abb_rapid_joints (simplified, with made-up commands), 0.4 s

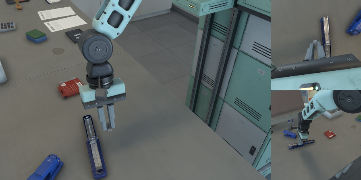R joints -33 62 -18 79 45 41 89, 783 158 94, 3 24 -97, 99 -15 0, 12. Torso joints 718. Camera 958 612 599, -39 -68 -62, -86 50 0
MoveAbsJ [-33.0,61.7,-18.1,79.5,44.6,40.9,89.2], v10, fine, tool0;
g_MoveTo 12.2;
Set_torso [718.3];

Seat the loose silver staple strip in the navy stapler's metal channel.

MoveAbsJ [-33.1,64.2,-19.0,73.9,45.3,42.6,94.3], v80, fine, tool0;
g_MoveTo 8.2;
